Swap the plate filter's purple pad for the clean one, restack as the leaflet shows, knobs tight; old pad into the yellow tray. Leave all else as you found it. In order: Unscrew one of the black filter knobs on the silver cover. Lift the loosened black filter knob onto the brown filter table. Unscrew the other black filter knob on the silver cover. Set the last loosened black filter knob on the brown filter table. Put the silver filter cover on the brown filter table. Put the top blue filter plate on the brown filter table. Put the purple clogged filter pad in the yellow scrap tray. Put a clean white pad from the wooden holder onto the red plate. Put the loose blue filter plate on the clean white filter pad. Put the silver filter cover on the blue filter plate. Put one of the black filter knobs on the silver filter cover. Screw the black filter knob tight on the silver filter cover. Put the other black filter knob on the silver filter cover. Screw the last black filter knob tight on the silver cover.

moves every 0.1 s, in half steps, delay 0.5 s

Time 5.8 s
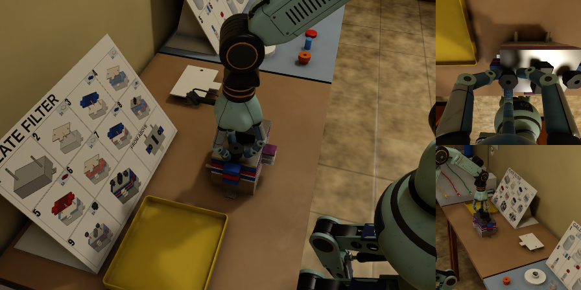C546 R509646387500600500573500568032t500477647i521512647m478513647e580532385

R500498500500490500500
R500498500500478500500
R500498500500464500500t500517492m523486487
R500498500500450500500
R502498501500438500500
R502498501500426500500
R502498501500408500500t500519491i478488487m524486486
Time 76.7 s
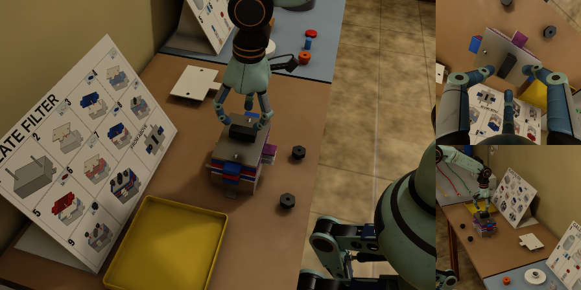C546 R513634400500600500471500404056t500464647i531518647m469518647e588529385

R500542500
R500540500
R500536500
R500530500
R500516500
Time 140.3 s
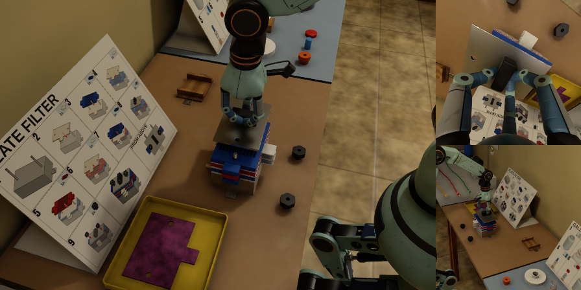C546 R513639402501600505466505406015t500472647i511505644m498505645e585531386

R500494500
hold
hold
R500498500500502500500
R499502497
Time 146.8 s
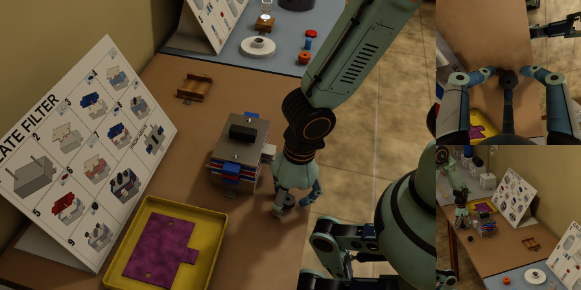C546 R539672374500600500544500410050t500467647i529516646m472516647e579533382

Rt500505500i496498500m504497500
Rt500505500i496498500m504497500
Rt500502499i498499499m502499499
Rt500505497i493496497m507496496
Rt500509495i488493494m512493493
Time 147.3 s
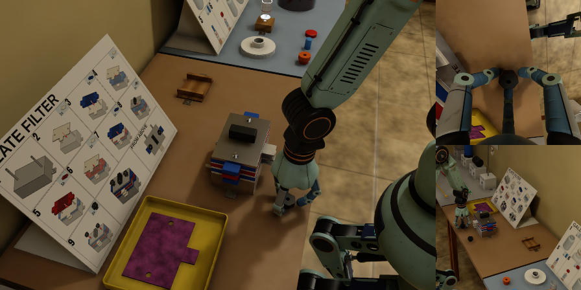C546 R539672374500600500544500410037t500474647i523514646m477513647e579532382

Rt500511496i487492494m514492494
R500498500t500510496
R500486500m512493495
R500474500
R502472501
R500476500
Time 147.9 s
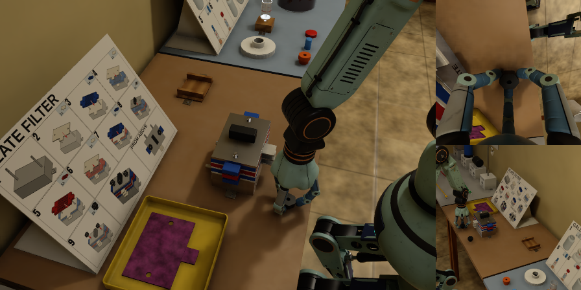C546 R539672374500600500544500410030t500478646i521513646m480512646e579532382

R500484500
hold
hold
hold
R500482500
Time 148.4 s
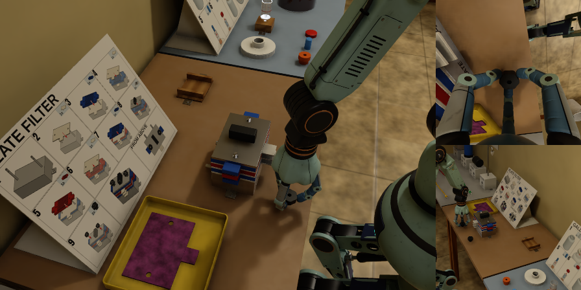C546 R539667374500600500544500410030t500478646i521512646m480511646e584531383

R500460500
R500436500
R497418501
R487412506501496498500
R472418513501486498500
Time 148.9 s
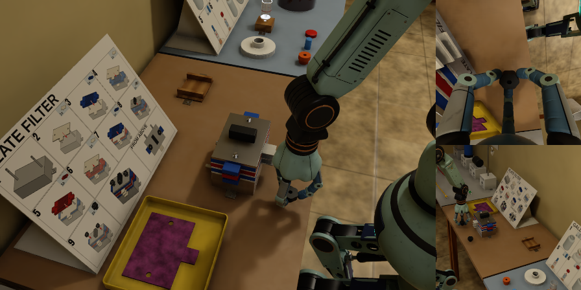C546 R539665374500600500544500410030t500478646i521512646m480511646e586530383

R446444525501460498500
R423474536500434500500
R411492540500424500500
R411498540502426501500
R421502535502438501500
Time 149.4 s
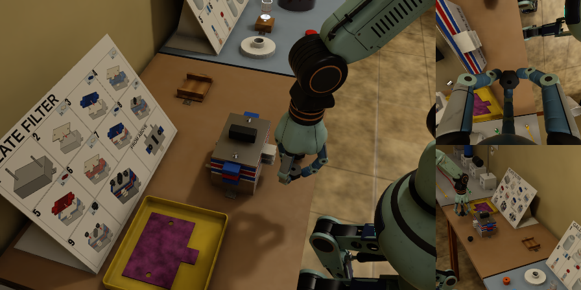C546 R537645374500600500546500411030t500478646i521512646m480511646e602526384

R439504529502452501500i487492494m513494494
R464512517500472500500
R487520506499490502500
R498514499501498503500
hold
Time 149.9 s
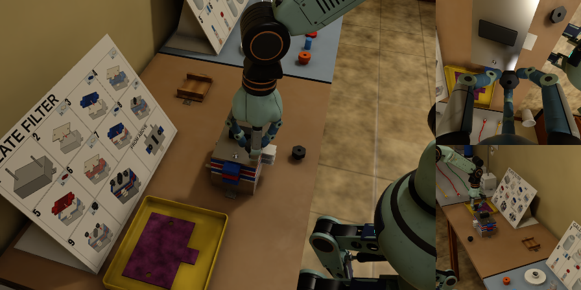C546 R516639384501600500589499454030t500478646i521512646m480511646e590529384

hold
hold
R500504500
R500508500
R500508500i486493494m512493495
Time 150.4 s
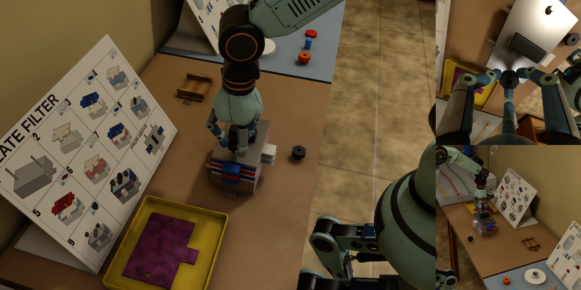C546 R509642387500600500595500470030t500478646i521512646m481512646e582532385

R500508500
R500510500
R500510500
R500506500
hold
hold
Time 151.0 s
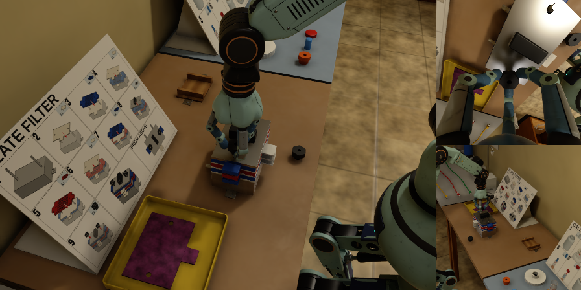C546 R509644387500600500595500470030t500478646i521512646m481512646e581532385

hold
R500502500500508500500
R498502499500548500500
R497502501500592500500
R499502502500612500500
R499502502499616502500
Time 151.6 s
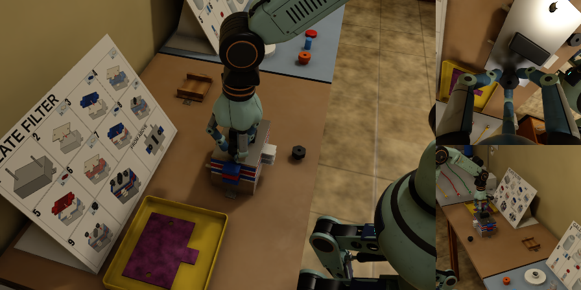C546 R509645387500600500595500470030t500478646i521512646m481512646e580532385

R499502502499616502500i485494493m511491494
R499502502500616500500
R499502504500616500500
R499502504500616500500
R499502502499616502500
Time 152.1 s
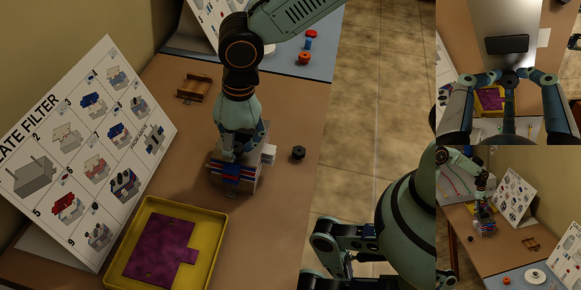C546 R509645387500600500555500416029t500479646i521512646m482513646e580532385

R499502502499616502500
R499500502500616500500t501509497i485494494m509491495
R499502502500618500500
R499502502499616502500
R501500503499616502500
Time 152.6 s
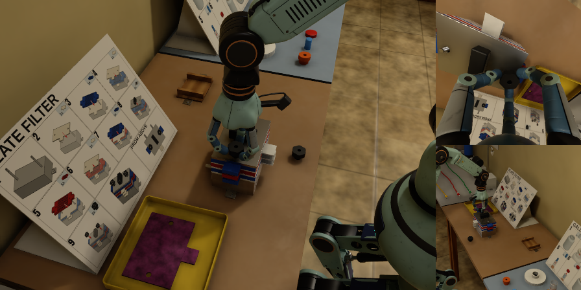C546 R509645388500600500450500413029t500479646i522512646m482512646e580532385

R502502501499616502500
R500502500500614500500
R500502500500616500500
R500502500499618502500
R500502500499616502500
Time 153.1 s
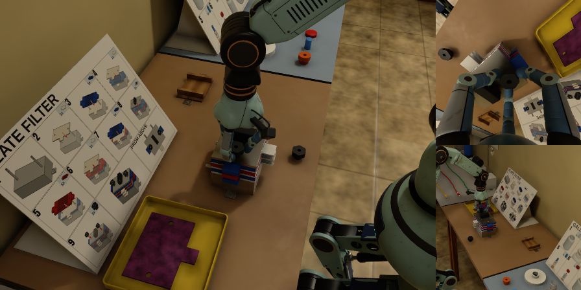C546 R510645388500600500400500505029t500478646i522512646m482511646e580532385

R500502500500616500500
R500502500500616500500
R500502500500616500500
R500502500500616500500
R498502499500614500500t501510495m511494495
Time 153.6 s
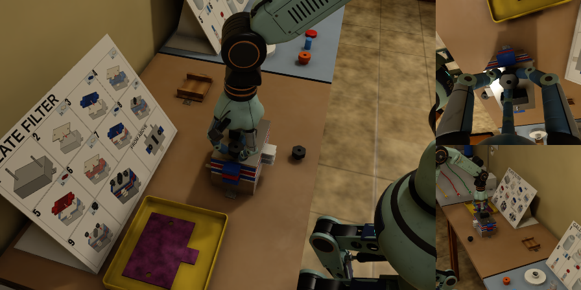C546 R510645387500600500459500591029t500478646i521512646m481510646e581532385

R498502499500614500500
R498502499500608500500
R500502500502568501500
R500500500502524501500
hold
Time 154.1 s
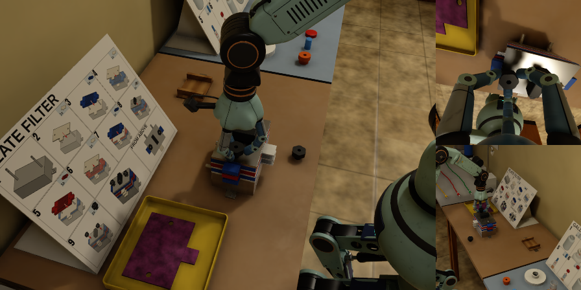C546 R510645387500600500563500578029t500478646i520512646m481510646e580532385

hold
R500502500500496500500t501507498i489495496m508495497
R500502500500490500500t500502499i496498499m503498499
R500500500500476500500t500499500i501500500m499501500
R500502500500458500500t500497500i503501500m498502500
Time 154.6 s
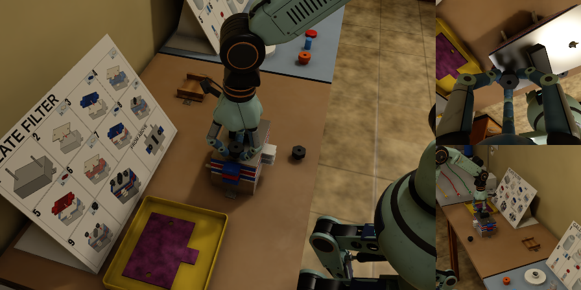C546 R509645387500600500597500526029t500478646i521512646m481511646e580532385

R500502500500426500500t500497500i503501500m498502500
R499500502500396500500
R499498502500386500500t500498500i500501500m498501500
R500498500500384500500m498501500
R500500500501382498500t500499500i501500500
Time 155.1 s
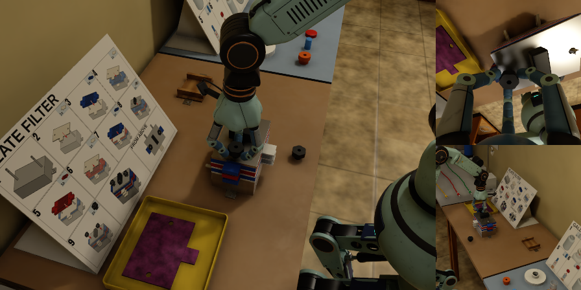C546 R509645387500600500592500539032t500477646i522513646m479511646e580532385

R500500500501382498500t500498500
R500500500500382500500m499501500
R500500500500384500500
R500500500500384500500t500499501
R500500500501382498500
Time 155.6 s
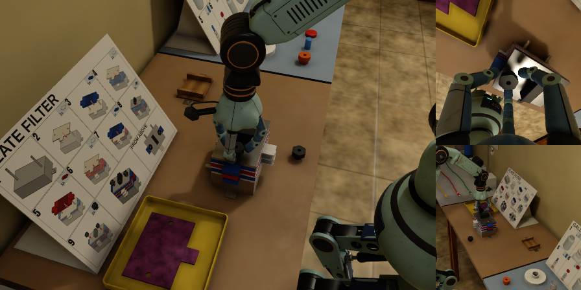C546 R509645387500600500518500598038t500473646i523515646m477513646e580532385

R499498502501384498500
R499500502500384500500
R500500500500384500500
R500500500500382500500
R500500500500382500500
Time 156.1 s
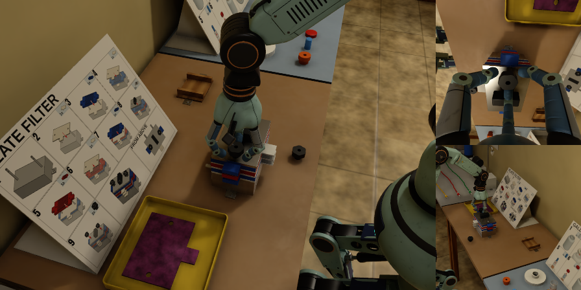C546 R509645387500600500419500559041t500471646i525514646m475514646e580532385

R500500500501384498500
R500498500503382499500
R500498500502384501500
R500500500500384500500
R500500500501382498500
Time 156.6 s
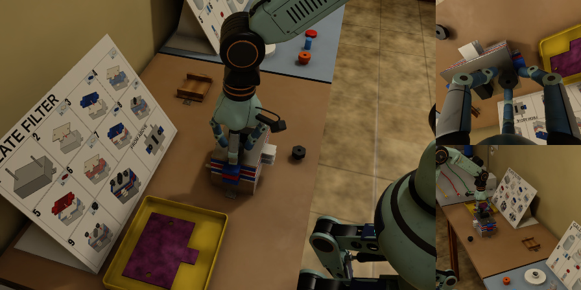C546 R509645387500600500412500453041t500471647i525514646m475514646e580532385

R500500500501382498500
R500500500500390500500t500506500i497498501m503498501
R499500502500418500500
R499500502500448500500t500506499i496498500m504498500
R500500500500476500500t500506500i495497500m505497500
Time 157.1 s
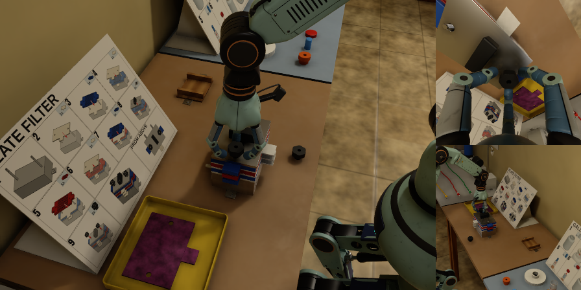C546 R509645387500600500504500400041t500471647i525514646m475514646e580532385

R500500500500498500500t500505500i495497500m505497500
R500500500500514500500t500501500i498499499m502499499
R500500500500524500500t500504497i493496496m507496496
R500500500500536500500t500508495i488493493m512493493
R500500500500552500500t500511495i485492493m514491493
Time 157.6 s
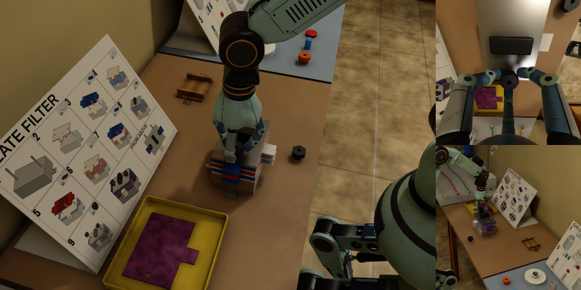C546 R509645387500600500572500431033t500477647i522513647m478513647e580532385

R500498500499576502500i486494494
R500498500499596502500m512491494
R500498500500606500500i485494494
R500498500500608500500
R498498499500608500500
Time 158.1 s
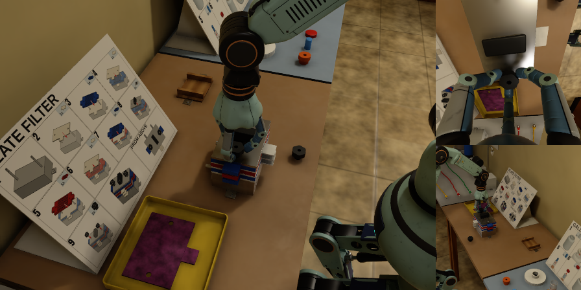C546 R509645387501600500555500417029t500479646i521511646m480512646e580532385

R498498499500608500500
R498498499499608502500
R497498501499608502500i485495494m511490495
R497498501499608502500
R497500501500608500500
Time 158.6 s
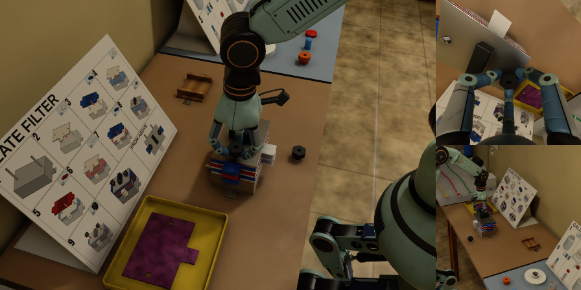C546 R510645387500600500465500406029t500479646i521511646m481512646e580532385

R497500501500608500500
R497500501499606502500
R497500501499606502500
R499500504499610502500i485497494m511491494
R499500504500608500500
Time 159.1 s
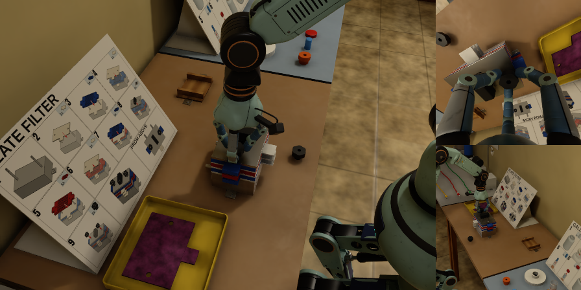C546 R510645387500600500402500482029t500478646i521510646m481511646e580532385

R499500502500608500500
R499500502500608500500
R499500502500608500500
R499500502500608500500i488495494
R501500503501606503500
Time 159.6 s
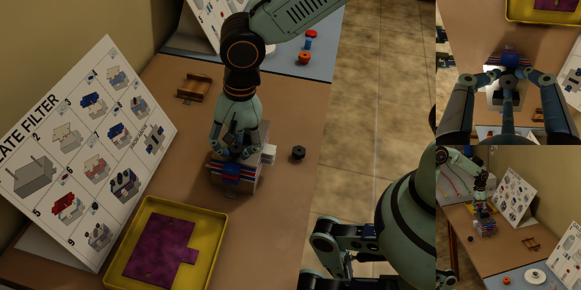C546 R510645387500600500433500575029t500478646i520510646m480510647e580532385

R501500503502608501500i488494495m513493494
R501500503500608500500
R499500502500606500500
R500500500500600500500
R500500500500564500500
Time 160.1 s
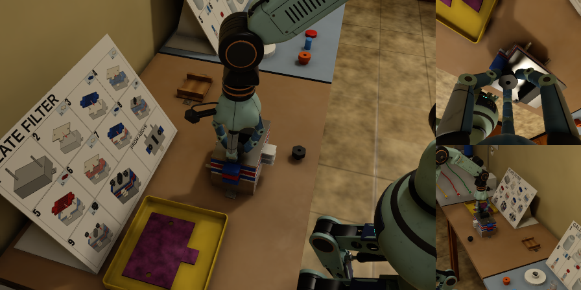C546 R509645387500600500530500596029t500478646i519511646m479510647e580532385

hold
Rt500509496i490495496m511493495
Rt500508497i493496497m509494496
Rt500506498i494497498m507495497
R500500500500498500500t500502499i498499499m502498499
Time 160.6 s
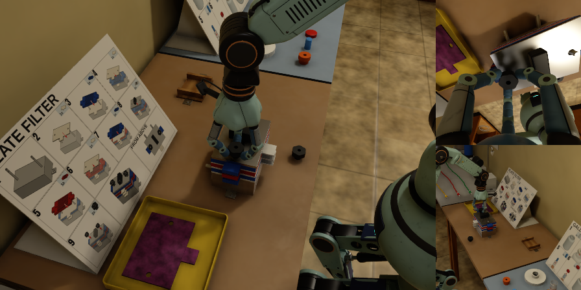C546 R509645387500600500595500530029t500478646i519511646m479511647e580532385

R500500500500492500500t500499500i501500500m499500500
R500500500500476500500t500497500i502501500m497502500
R500500500500458500500t500495500i504502500m496503500
R500500500500426500500t500494500i505502500m497503500
R500500500500396500500t500496500i504502500
R500500500500384500500i502501500m500501500
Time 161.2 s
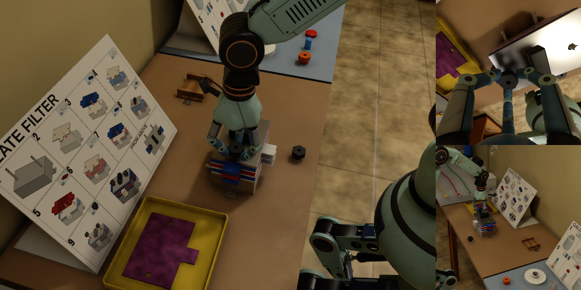C546 R509645387500600500596500528030t500478647i520512647m478511647e580532385

R500500500500384500500
R502500501500384500500
R502500501500384500500
R500498500500382500500
R500500500500382500500
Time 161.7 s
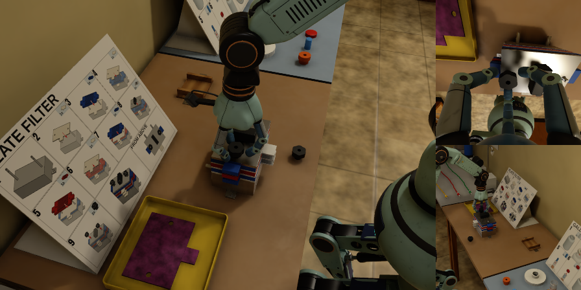C546 R509645387500600500558500582042t500471647i525514647m474514647e580532385

R500500500501384498500
R499500502503382499500
R498500499500382500500
R500500500500384500500
R500500500500382500500
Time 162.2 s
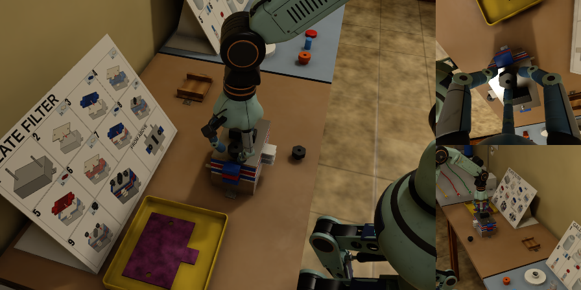C546 R509645387500600500452500588042t500471647i525514647m475515647e580532385

R500500500501382498500
R500500500501384498500
R500500500500384500500
R500498500500382500500
R500498500502384501500
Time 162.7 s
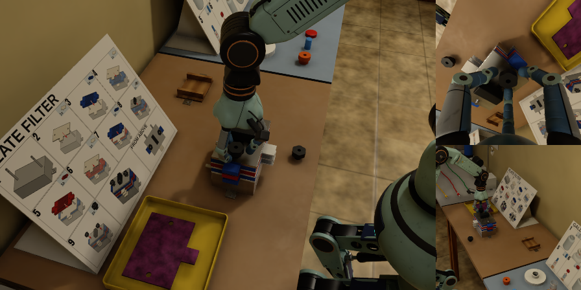C546 R509645387500600500400500495042t500471647i525514647m475515647e580532385

R500500500502382501500
R500500500501384498500
R500500500501382498500
R500500500500388500500t500505500i495497500m505497500
R500500500500418500500
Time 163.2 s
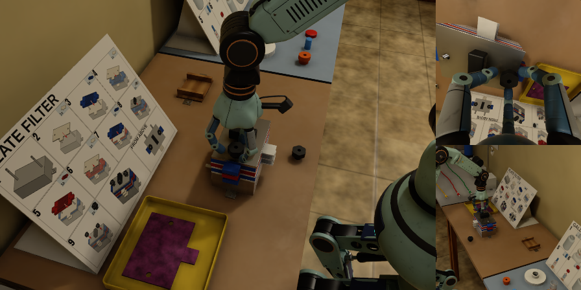C546 R509645387500600500461500408042t500471647i525514647m475515647e580532385

R500500500500448500500t500505500m505497500
Rt500505500i495497500m505497500
R500500500500498500500t500505500i499500500m501500500
R500500500500512500500t500503500
R500500500500524500500t500504498i493496497m508496497
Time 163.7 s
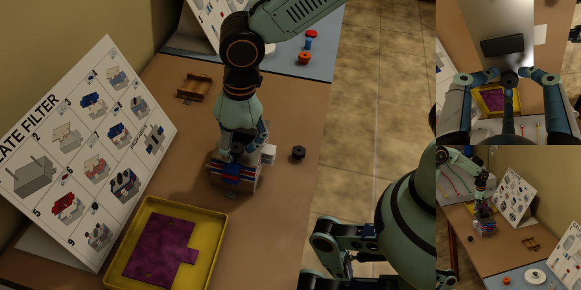C546 R509645387500600500561500421038t500473647i523513647m477513647e580532385

R500500500500538500500t500507496i488493494m513492494
R500500500500552500500t500510495i484491492m516489492
R500500500500574500500m515490492
R500500500500596500500t500510496i484493493
R500500500500606500500
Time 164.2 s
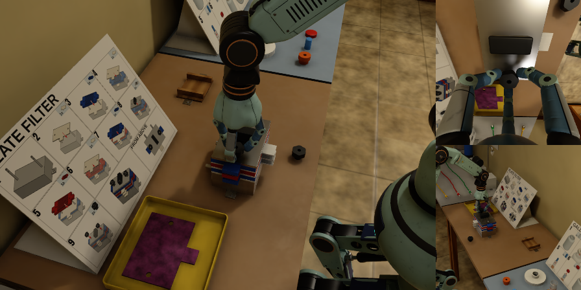C546 R509645387500600500569500427032t500478647i521512647m479513648e580532385

R500500500499608502500
R500500500499610502500i484494493
R499500502500608500500
R497500501500608500500
R498500499500608500500
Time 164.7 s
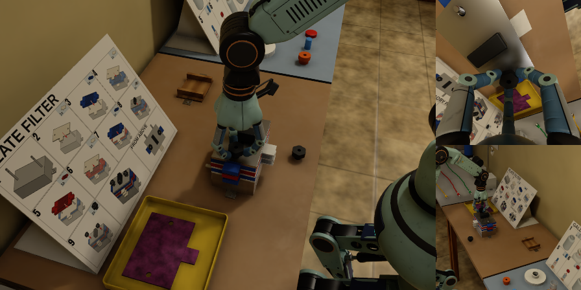C546 R509645387500600500507500400028t500478646i520511646m481512647e580532385

R499500502499608502500m513490493
R497500501499610502500
R497500501499608502500
R497500501500608500500
R499500502500608500500
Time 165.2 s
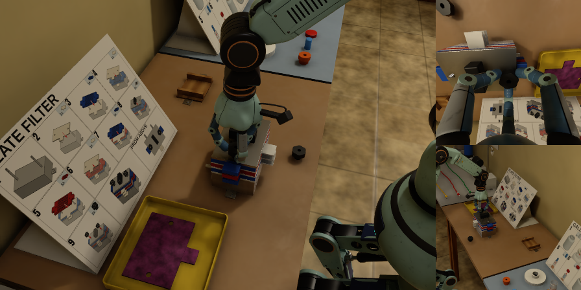C546 R510645387500600500418500443028t500478646i520511646m481511647e580532385

R499500502499610502500
R499500502499608502500
R499500502499608502500i484496493
R499500502500608500500
R499500502500608500500
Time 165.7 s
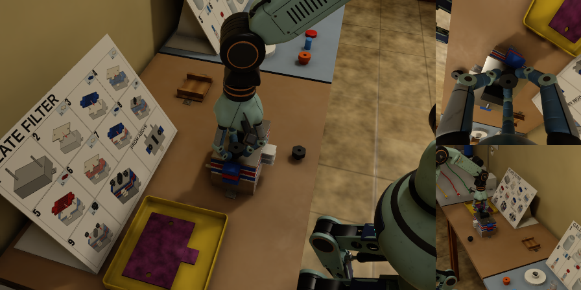C546 R510645387501600500409500542028t500478646i520510646m481510647e580532385

R499500502500608500500
R499500502499606502500t500511495i486495494
R499500502499608502500
R499500502500610500500
R499500502500608500500
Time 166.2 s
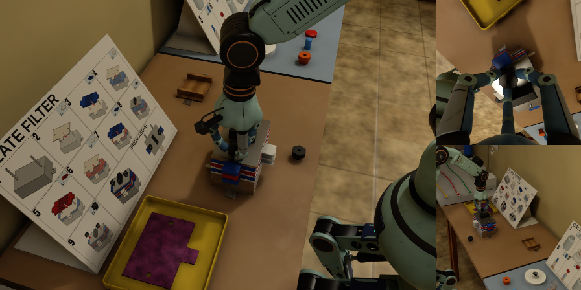C546 R510645387500600500491500600028t500478646i519511646m480510647e580532385

R499500502500600500500
R499500502500564500500
hold
Ri487493494m516492493
R500498500502500501500
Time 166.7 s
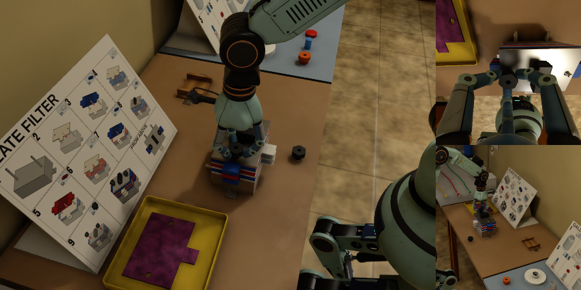C546 R509646387500600500580500559028t500478646i519512646m479510647e580532385

hold
hold
R499500502500496500500t500508497i490494496m512494495
R499500502500490500500t500503499i497498499m504498499
R500498500500476500500t500499500i501500500m499501500
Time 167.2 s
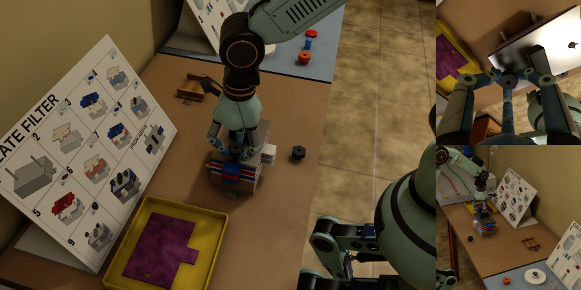C546 R509646387500600500597500525028t500478646i518512646m479510647e580532385

R500500500500456500500t500497500i503501500m498502500
R500500500500426500500t500495500i504502500m497503500
R502500501501398498500
R502500501501384498500t500498500
R500500500500382500500t500499500i502501500
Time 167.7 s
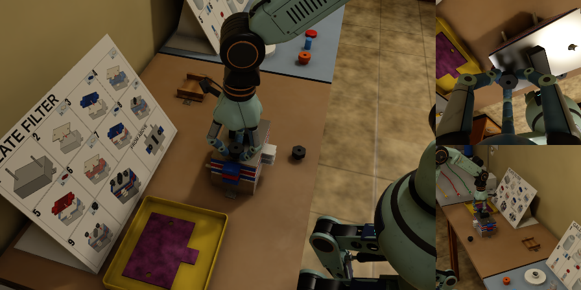C546 R509645387500600500595500530030t500478646i519512647m478510647e580532385

R500500500500384500500t500499500i502500500m500501499
R500500500500382500500
R500500500500382500500t500499500
R500500500501382498500
R500500500501384498500
